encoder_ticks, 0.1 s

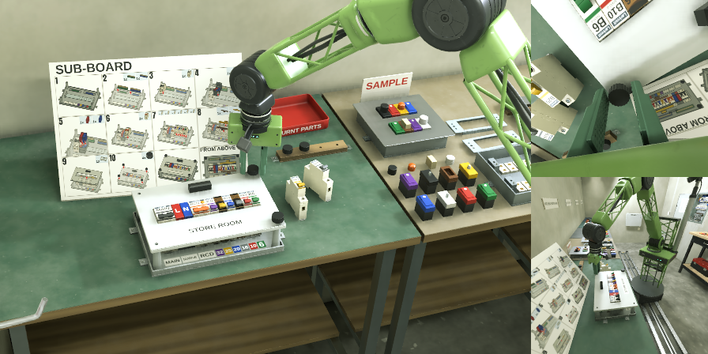R joints 0 40 92 0 48 -121, 914 6 80, 0 0 -100, 85 52 0, 31. Torso joints 566. Base. Camera 176 1213 1165, 40 -68 -61, -84 -54 5
2043,2505,3091,2048,2596,672,31,566,0,0,2048

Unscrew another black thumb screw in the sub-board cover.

2043,2505,3091,2048,2596,900,31,566,0,0,2048
